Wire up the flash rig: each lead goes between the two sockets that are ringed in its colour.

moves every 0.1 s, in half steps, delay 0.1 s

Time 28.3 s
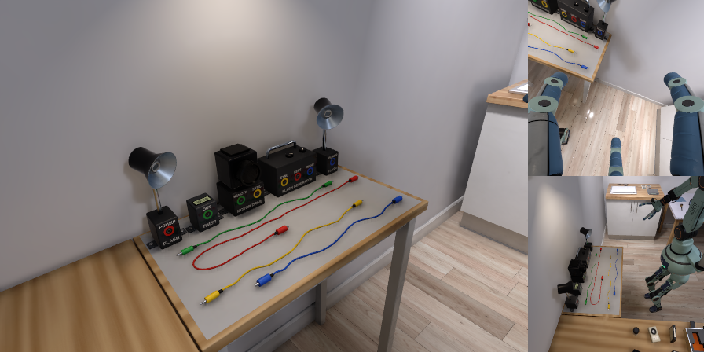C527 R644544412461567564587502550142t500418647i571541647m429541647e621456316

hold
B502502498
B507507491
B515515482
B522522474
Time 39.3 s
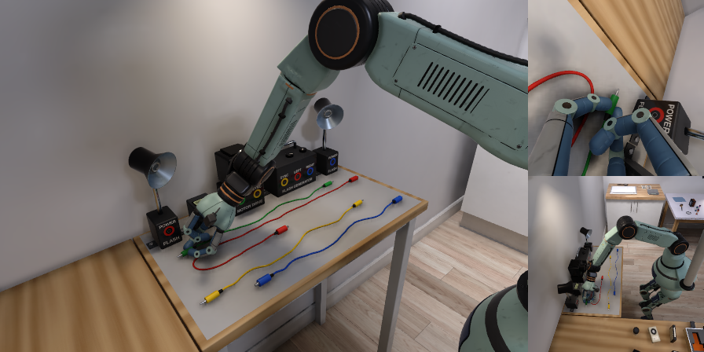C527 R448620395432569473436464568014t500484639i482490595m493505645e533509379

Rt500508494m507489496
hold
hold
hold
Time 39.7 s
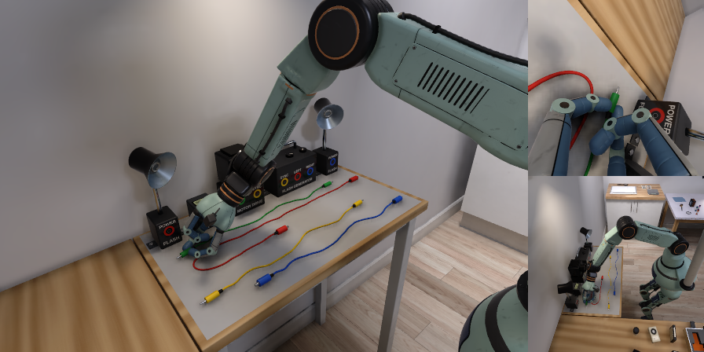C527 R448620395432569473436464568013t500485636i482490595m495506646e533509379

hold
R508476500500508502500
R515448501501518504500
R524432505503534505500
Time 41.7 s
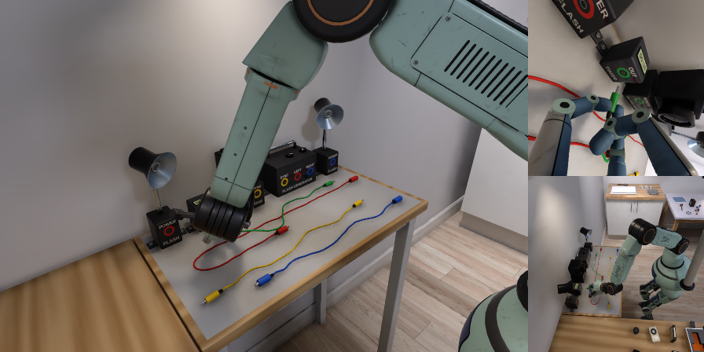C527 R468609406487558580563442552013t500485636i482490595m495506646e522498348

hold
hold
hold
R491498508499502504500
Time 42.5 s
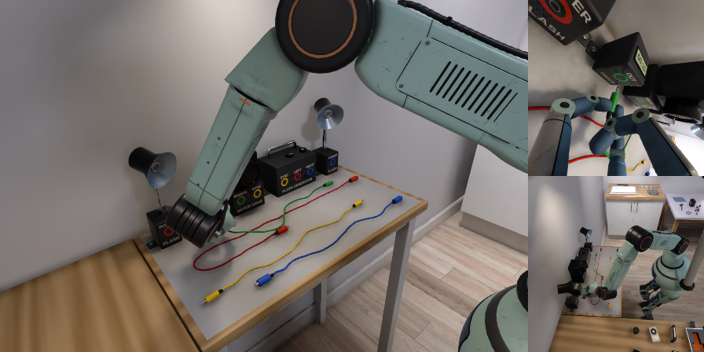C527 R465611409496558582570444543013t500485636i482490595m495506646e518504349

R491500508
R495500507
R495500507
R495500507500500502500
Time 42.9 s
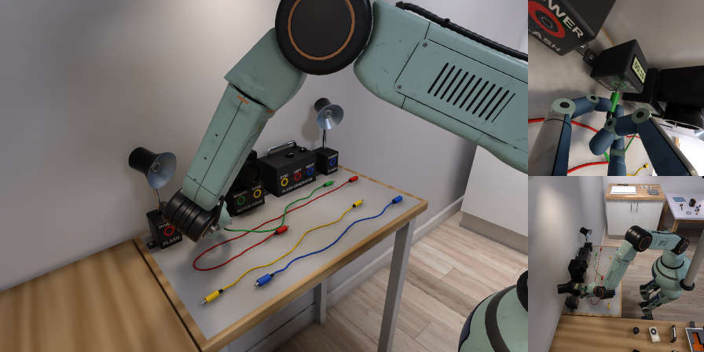C527 R463610411496559581571445543013t500485636i482490595m495506646e518505350

R495500507
hold
hold
hold
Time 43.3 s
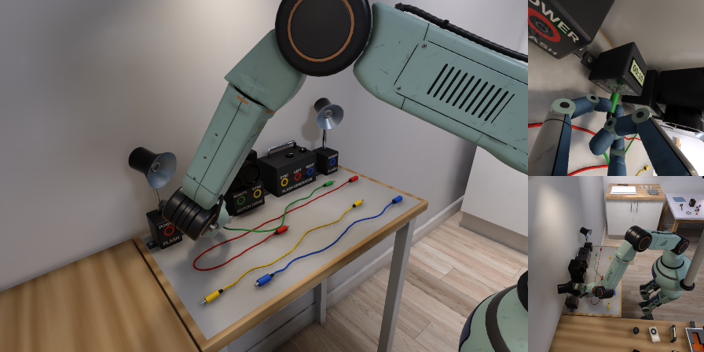C527 R463610412496559581572446543013t500485636i482490595m495506646e518506350

R495500507500500498500
R492502512500498498500
R490502512
R493502508
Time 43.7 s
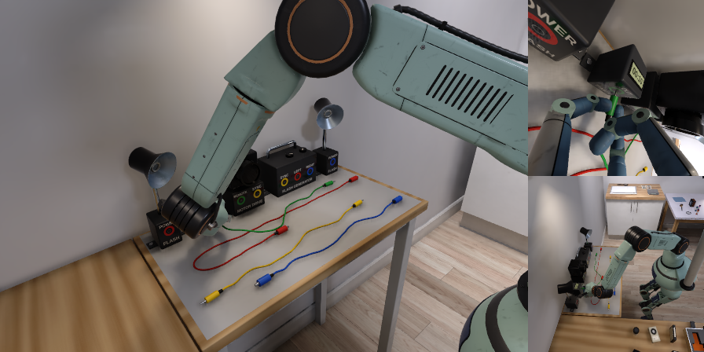C527 R462611414496559581571445544013t500485636i482490595m495506647e518506351

hold
hold
R497500503t500493502m491505499
Rt500489504m490503500
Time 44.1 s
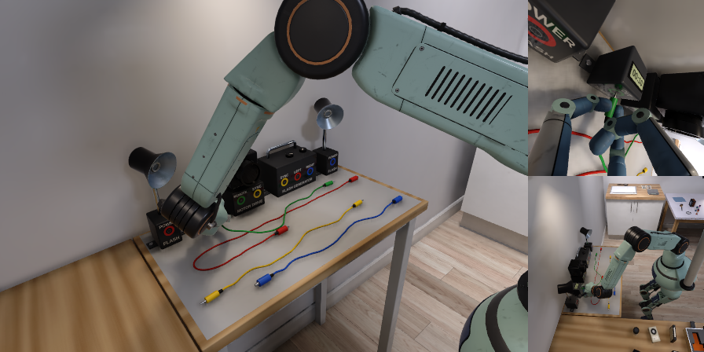C527 R461611414496559581571445544013t500485636i482490595m494506647e518507351

R497500503t500488503m489502499
Rt500496502m490504499
Rt500503501m490506501
Rt500505500m493505501
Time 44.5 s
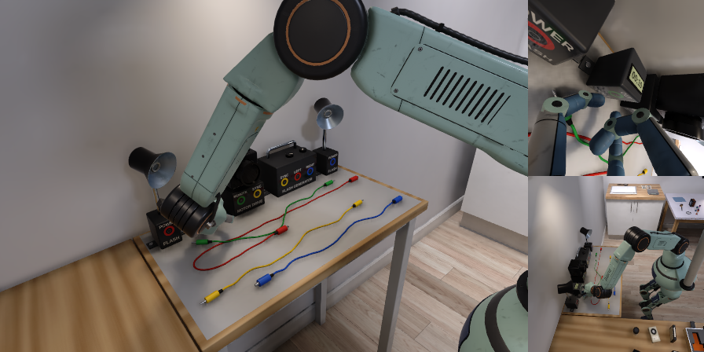C527 R461611414495559581571445544029t500475640i482490595m481511645e518507351

Rt500504500
hold
hold
R506496491511488506500
R512492479523474513500
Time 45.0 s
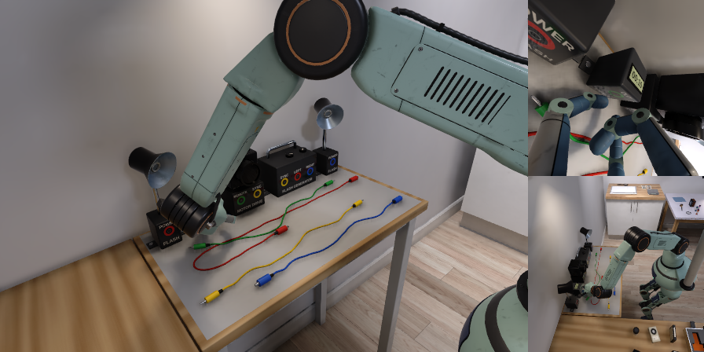C527 R461611414495559581571445544029t500479640i482490595m477514646e518507351

R516490470529466520500
R516490470528464525500
R515490472526462527500
R515492476524462528500
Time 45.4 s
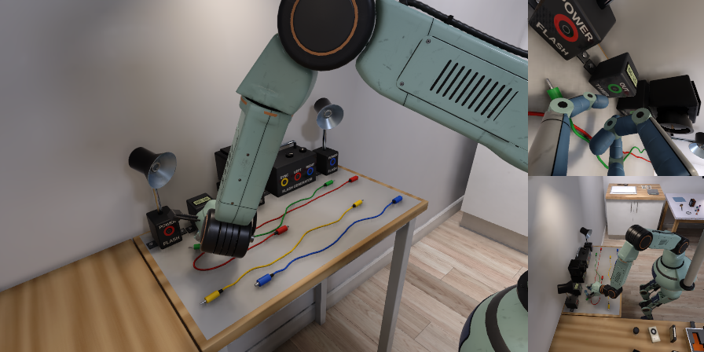C527 R463607408466537586568446550029t500479640i482490595m477514646e519504351

R514492479520466526500
R510494481513472524500
R504498491507484513500
hold
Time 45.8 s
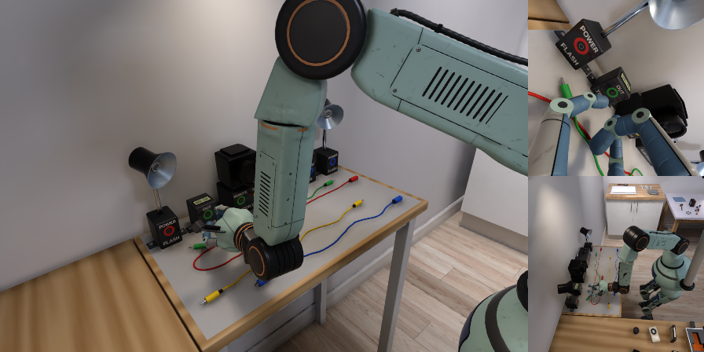C527 R465606404443520580565451558029t500479640i482490595m477514646e519508354

hold
R507482494498496498500
R512468489495488495500
R509476492487474486500
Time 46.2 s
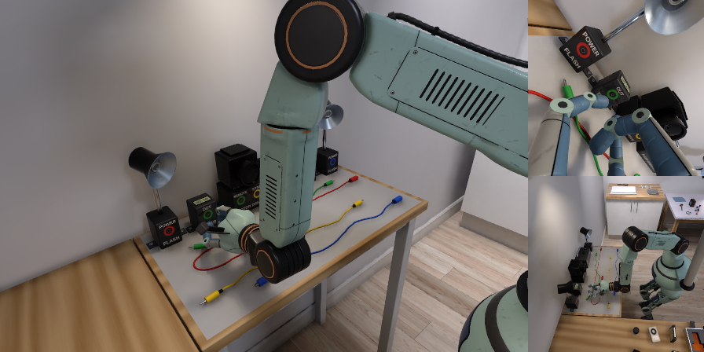C527 R466603402439520577562451562029t500479640i482490595m477514646e521503355

R504496499481462479500
R502506502479456476500
R500510502480454476500
R500510502482452473500
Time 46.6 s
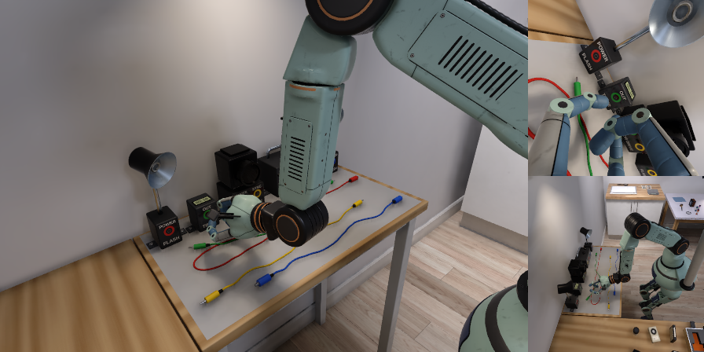C527 R466603401425538554535453581029t500479640i482490595m477514646e533493363

R500512502484452471500
R500516502487454468500
R500520502491456469500
R500522502495464475500
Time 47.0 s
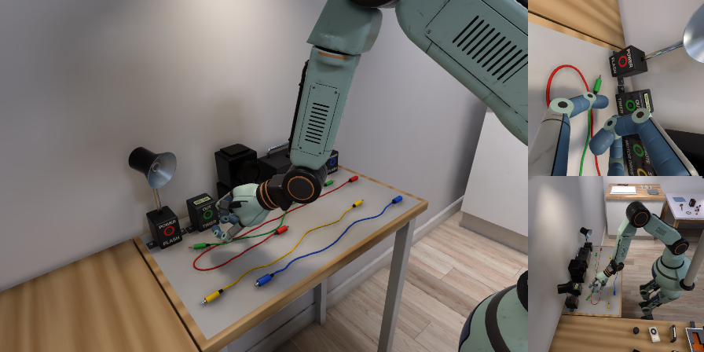C527 R466606400423559523496459591029t500479640i482490595m477514646e542488369

R500524502496474480500
R500516500498486490500
R500506500
hold
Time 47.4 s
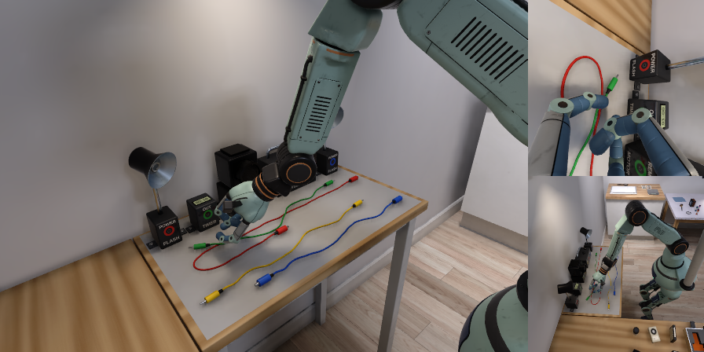C527 R466610400427568510477462590029t500479640i482490595m477514646e542490372

hold
Rt500507500m504498500
hold
hold
hold
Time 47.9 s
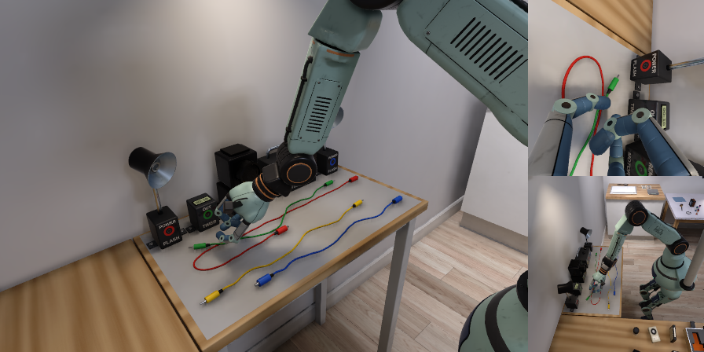C527 R466611400427568510477462590023t500485640i482490595m480512646e542490372

Rt500500501
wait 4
R481502498500500498500
R462506496
R452510494
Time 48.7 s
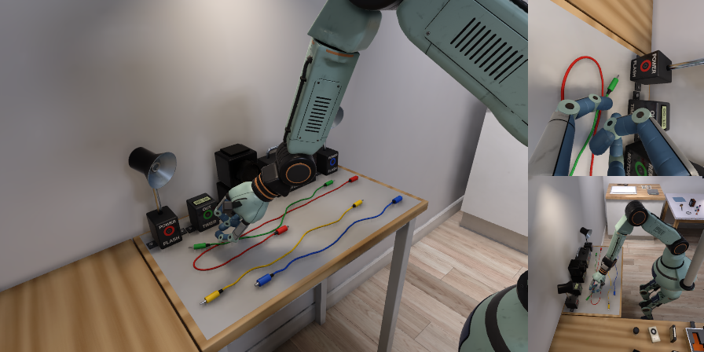C527 R464611400428568509477463590022t500486641i482490595m480512646e540491371

R453514492498500500500
R466526493
R479536496
R490536500
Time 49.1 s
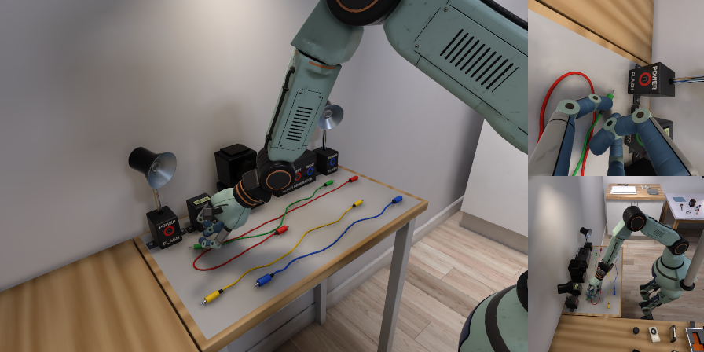C527 R455615398428568509477464590022t500486641i482490595m480512646e535497371

R496526501
R500514500
Rm494498502
Rm489496504
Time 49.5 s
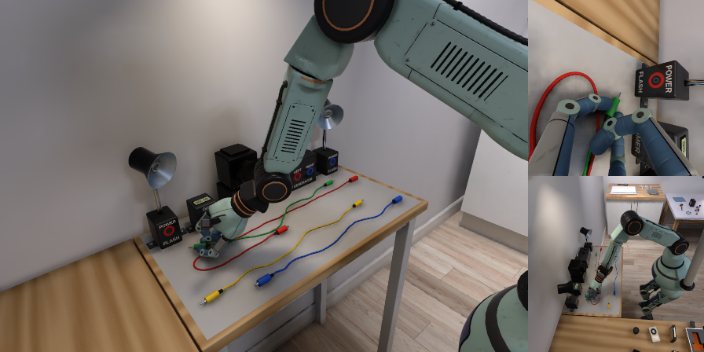C527 R454620399427568509477463590020t500486641i482490595m485513645e534499372

Rm485494504
Rm503487501
Rm510486495
Rm509486495
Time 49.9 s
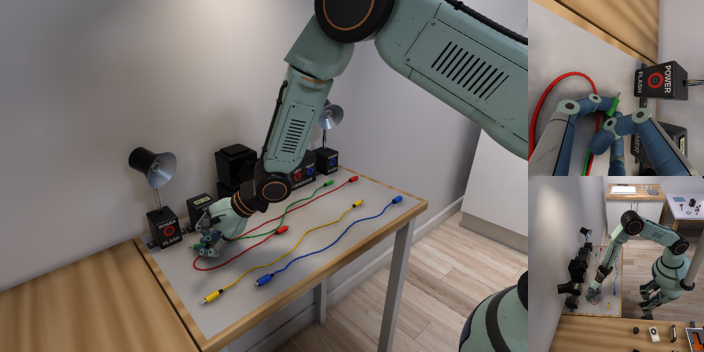C527 R454619399427568509477463590017t500486641i482490595m487509646e534499372

Rt500501498m506489495
Rt500502496m506489495
Rt500501496m507488495
Rt500502496m507488495
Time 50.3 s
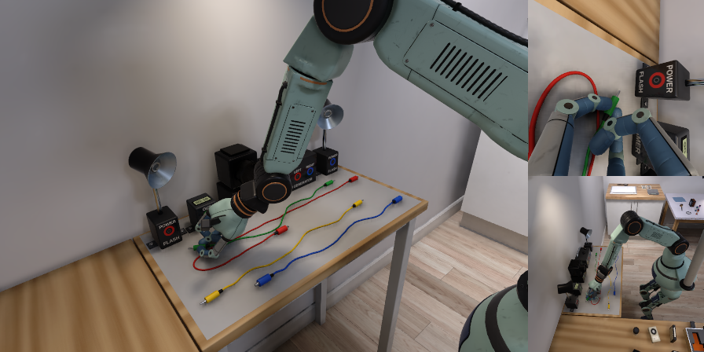C527 R454620399427568509477464590014t500484639i482490595m491505644e533500372

Rt500506495m507488495
Rt500510493m507488494
Rt500514492m508488494
hold
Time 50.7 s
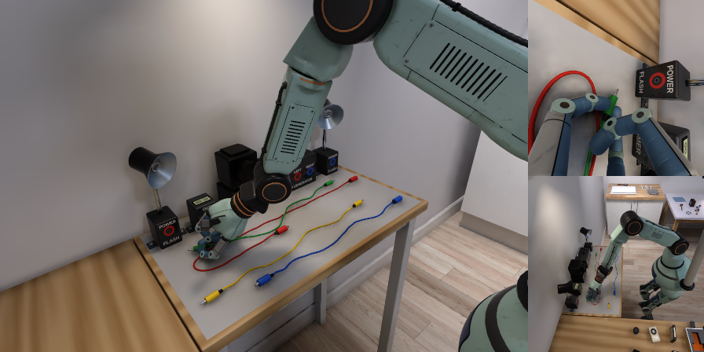C527 R454620399427568509477464590014t500483638i482490595m493504644e533500372

hold
hold
hold
R502474502502506500500
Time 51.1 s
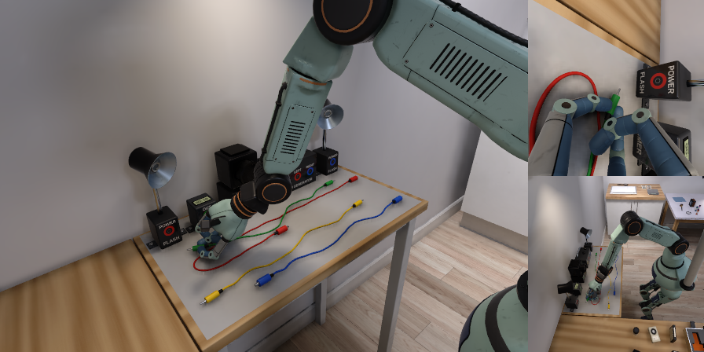C527 R454620398427568509477464590013t500485638i482490595m494506645e533500372

R507448503504514501500
R513436505507528503500
R520442506511542502500
R522460506512550499500
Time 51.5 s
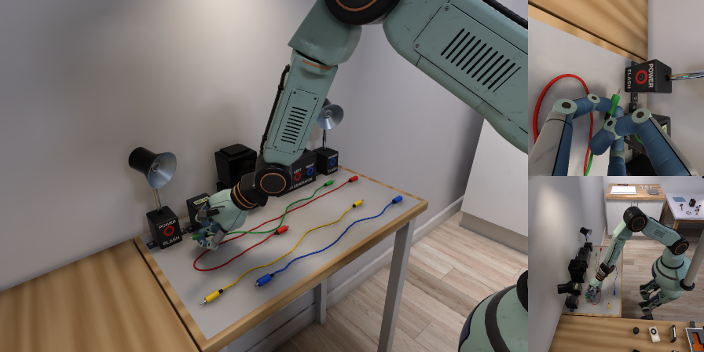C527 R456610400429567522491460591013t500485638i482490595m494506645e537490365

R521482504512550497500
R522496506513554495500
R522500508513556493500
R522502506512556491500
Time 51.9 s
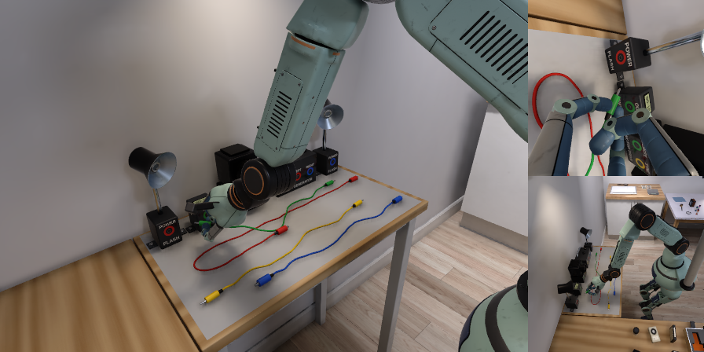C527 R462606402445565553524452584013t500485638i482490595m494506645e533488356

R520504508512558491500
R515508511510558490500
R509514512510554488500
R501520512508546488500
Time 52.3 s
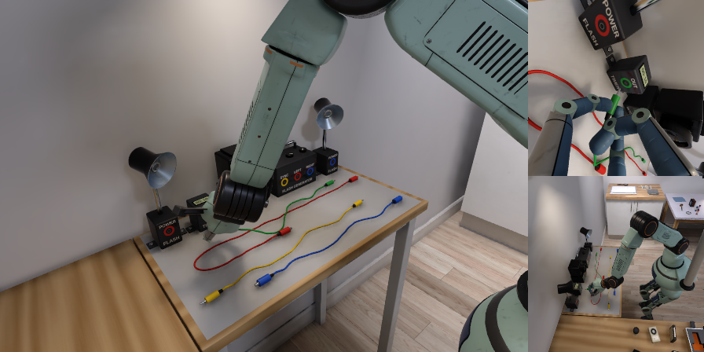C527 R466607405476563574552444565013t500485638i482490595m494506645e525494349

R495524513507538492500
R494518509503522495500
R497508503502508498500
hold
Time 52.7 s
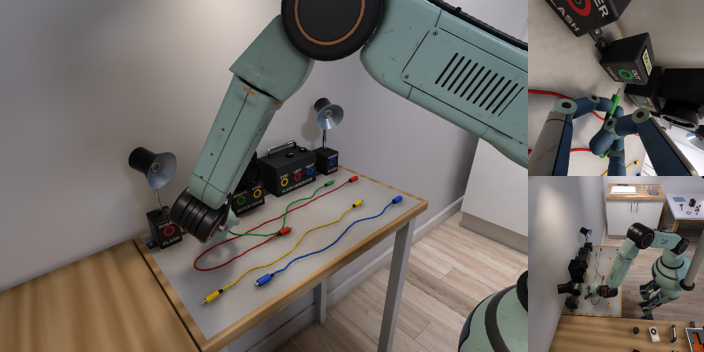C527 R466611407497561579562439550013t500485638i482490595m494506645e519502349

hold
R494500509
R486500519498502500500
R484500522
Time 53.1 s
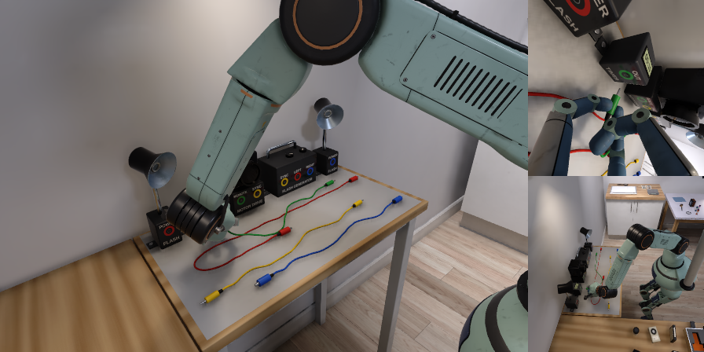C527 R466611408497561579562439549013t500485638i482490595m494506645e519503349

R487500517498502500500
R490500512
R492500510
R493500508
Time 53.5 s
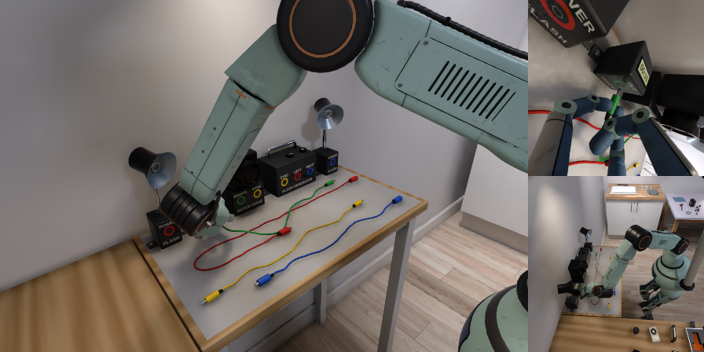C527 R463611412498562578563440549013t500485638i482490595m494506645e519505351

R495500507
R495500507
R495500507
hold
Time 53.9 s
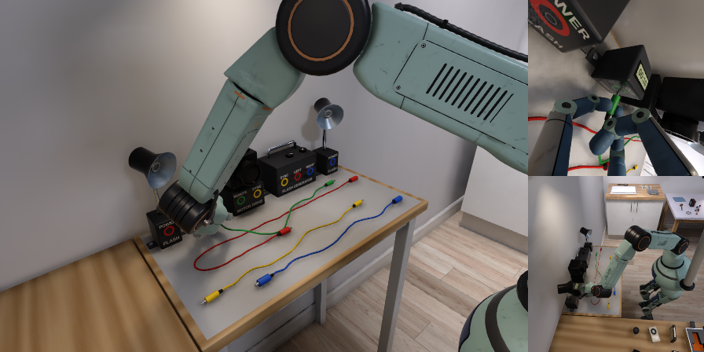C527 R462611413498562578563440549013t500485638i482490595m494506645e519506351

hold
hold
hold
hold
R495500507
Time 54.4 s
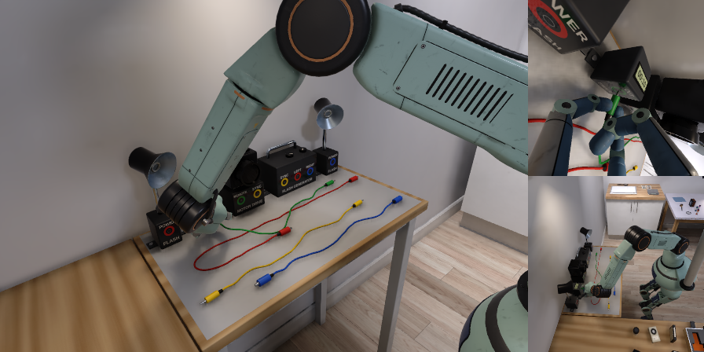C527 R462611413498562578563440549013t500485638i482490595m494506645e519506351

R492502510500502500500
R492502512
R492500510t500502502
R494500509t500505501
